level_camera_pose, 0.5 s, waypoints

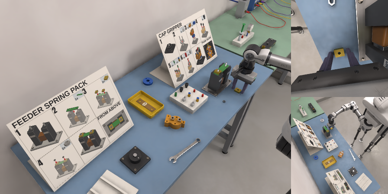R 491 840 936, -1 100 0, -74 0 68, 43. Base. Camera 1736, 0 69 72, 100 0 0
R623710484499600500426500568043 B500500500

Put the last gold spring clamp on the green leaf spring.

R623710484500600500426500568000
